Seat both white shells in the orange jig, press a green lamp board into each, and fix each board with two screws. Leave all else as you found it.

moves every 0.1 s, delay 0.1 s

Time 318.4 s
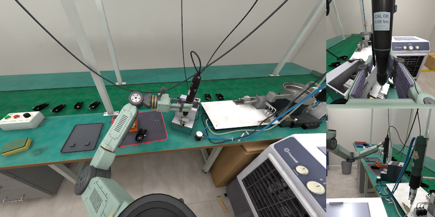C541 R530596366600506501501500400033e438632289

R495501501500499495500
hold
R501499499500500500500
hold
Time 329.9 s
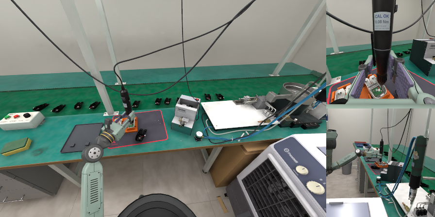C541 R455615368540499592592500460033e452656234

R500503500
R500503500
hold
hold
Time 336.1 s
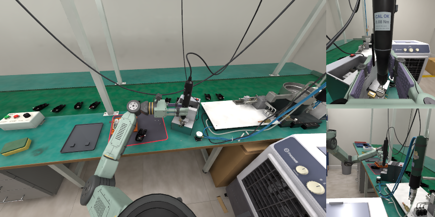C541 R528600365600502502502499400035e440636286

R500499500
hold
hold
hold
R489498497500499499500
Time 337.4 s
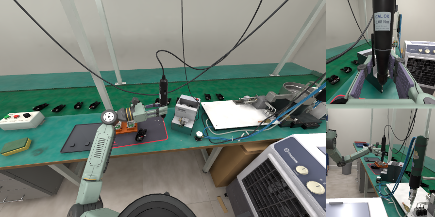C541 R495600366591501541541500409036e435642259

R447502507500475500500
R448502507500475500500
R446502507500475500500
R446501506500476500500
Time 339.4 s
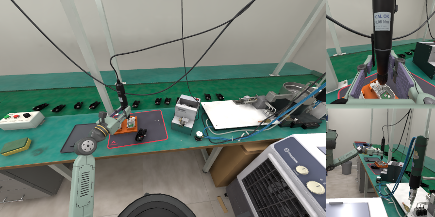C541 R450609372540501591591501460036e442649237

R500500500
R500505500
R500509499
R500510499
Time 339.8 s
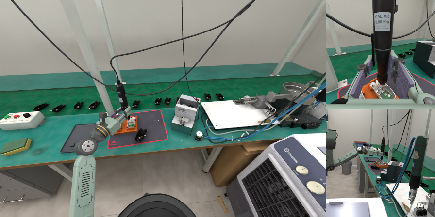C541 R450610372540501591591501459036e443650237

R499508500
R499505500
R500503500
hold
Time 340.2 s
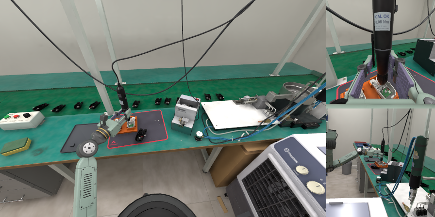C541 R450613372540501591591501460036e446652237

R500501500
hold
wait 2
R501500500500500499490
hold
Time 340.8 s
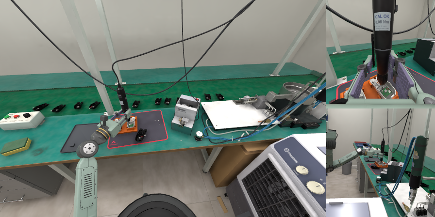C541 R450614372540501591591500460035e446652237

hold
R500500500500500500494
hold
R501500499
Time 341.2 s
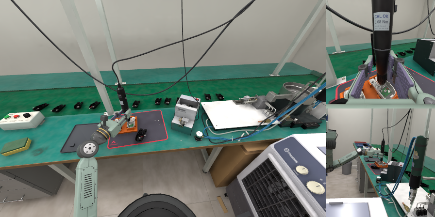C541 R450614372541501591591500459033e446652237

R501501499
R501502500
R500503500500500499500
R500504500
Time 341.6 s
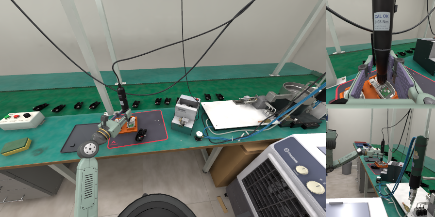C541 R450614372540501591591501460033e446653237

hold
R500505501
R500506501
hold
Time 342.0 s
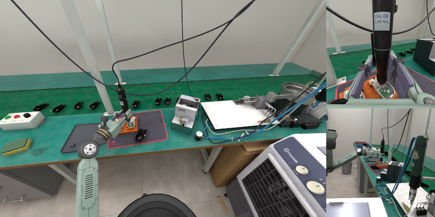C541 R450614371540500592592501460033e447653237

hold
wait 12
R500504501
R500503501498500500509
R500501501
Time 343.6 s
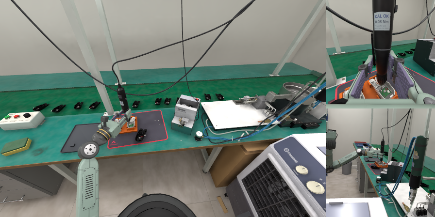C541 R450614372540500592592501460033e447653237

R500499500
R499499500
hold
hold
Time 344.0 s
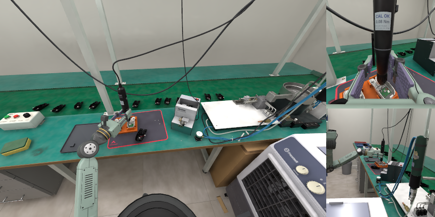C541 R450614372540501592592500460035e446652237

hold
hold
hold
hold
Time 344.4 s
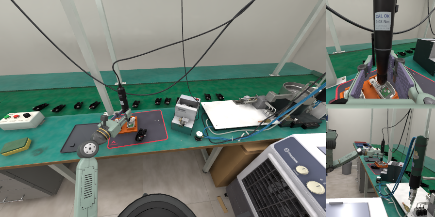C541 R450614372540501592592500460035e446652237

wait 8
R500499500500500499492
hold
hold
hold
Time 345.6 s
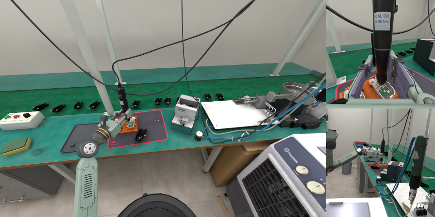C541 R450614372540501592592500460033e446652237

R500500500501500500497
hold
hold
R500499500500500500507
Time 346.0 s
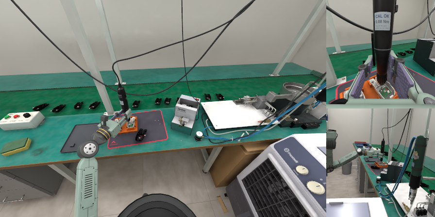C541 R450614372540501592592500460034e446652237

hold
hold
R500499500500500499500
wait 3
R500500499500500500509
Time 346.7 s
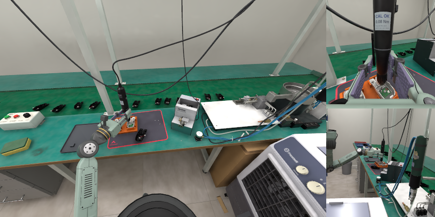C541 R450614372540501591591500460034e446652237

hold
R500500500
R500499500
hold
hold
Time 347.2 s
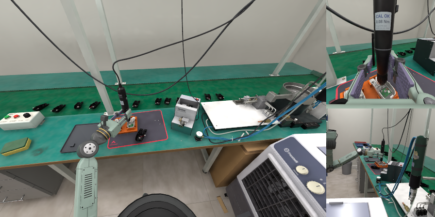C541 R450614372540501591591501460036e446652237

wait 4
R500499500500500499509
hold
R500500500500500499507
hold
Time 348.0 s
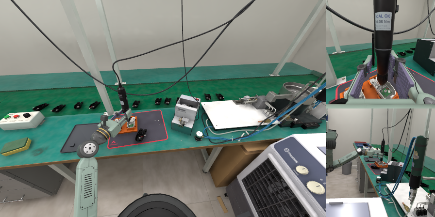C541 R450614372540501591591500460037e446652237

hold
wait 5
R500499500500500500490
hold
R500500499
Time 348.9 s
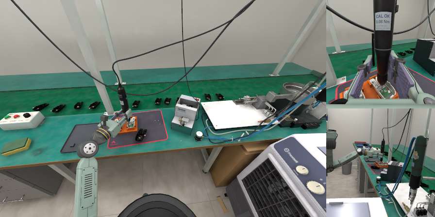C541 R450614372540501591591500460036e446652237

hold
hold
hold
R500501500500500499504
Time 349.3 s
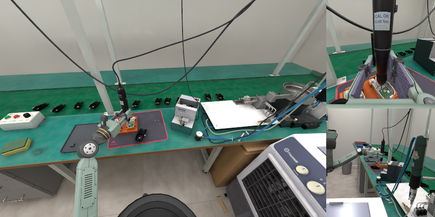C541 R450614372540501591591500460033e446652237

R500502500
R501503500
R501503500
R500503500
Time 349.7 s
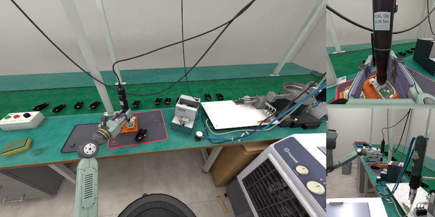C541 R450615372540501592592501460033e447653237

R500503500
hold
hold
hold
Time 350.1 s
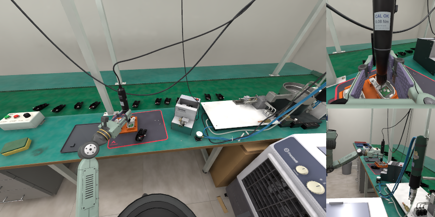C541 R450615372540501591591500460033e447653237

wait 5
R500495500499500499508
R500486500
R500471500500500500500
R505462499501502500500
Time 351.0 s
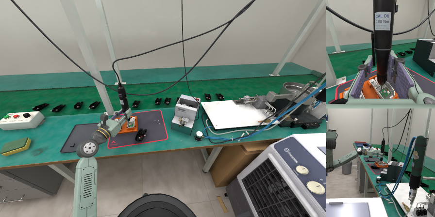C541 R450610372541502591591500459034e443650237

R522468497501510499500
R541480495501519499500
R553490494501525499500
R555494493501526499500
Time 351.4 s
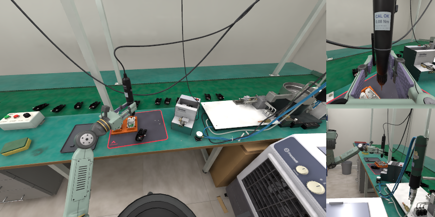C541 R461601370556501583583500444034e437645241

R556496492500526499500
R557496492500526499500
R556496493500526499500
R554496493500526499500
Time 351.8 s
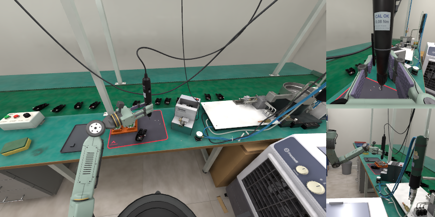C541 R485599367582501557557499418034e435643252

R556497492500527499500
R554497492500526499500
R552497493500524499500
R550497495500521499500
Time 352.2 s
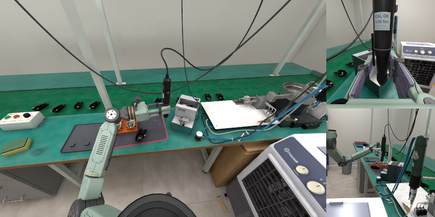C541 R507598364598500522522499402034e435639269

R544499500500515499500
R536501504500509500500
R528503506
R521503506
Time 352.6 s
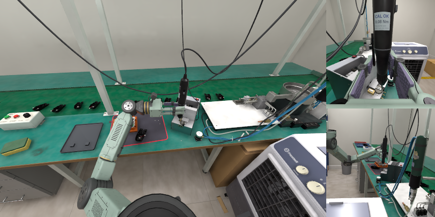C541 R526598365600500502502499400034e439636285

R511502504
hold
hold
hold
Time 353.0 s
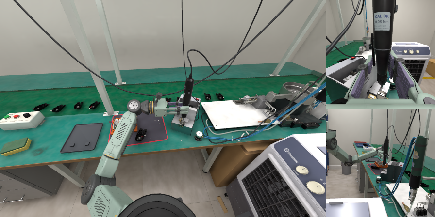C541 R528599366600500502502499400034e440636286

R500499500
hold
hold
hold
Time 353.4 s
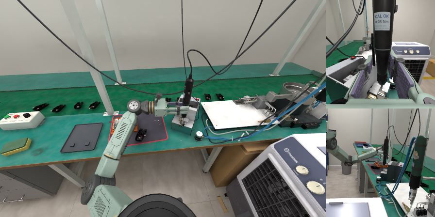C541 R528599366600500503503499400034e440636286

hold
hold
hold
hold
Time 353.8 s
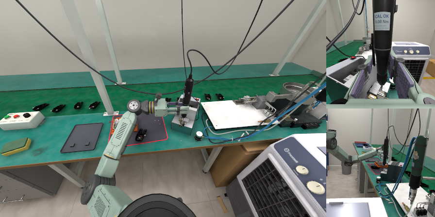C541 R528599366600500503503499400034e440636286

hold
hold
hold
hold
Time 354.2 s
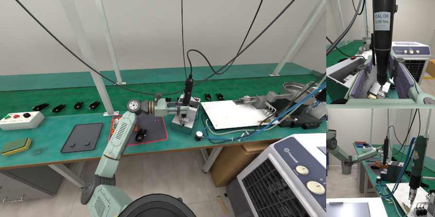C541 R528599366600500503503499400034e440636286

hold
R500503501499500500509
R499506502
R499508501500500500506
R500507500
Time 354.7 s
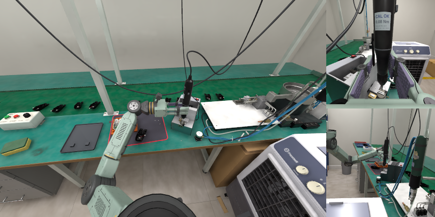C541 R528601367600500502502499400036e441637286

R500505500
R500503500
R500501500
hold
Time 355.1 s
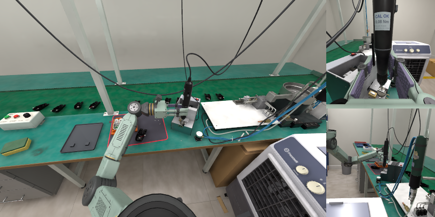C541 R528603367600500503503499400035e441637286

R500498500
R500495499
R499495497
R498497496
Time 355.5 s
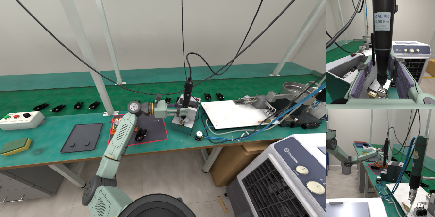C541 R528602366600500502502499400035e441637286

R498500497
R499502499
hold
hold
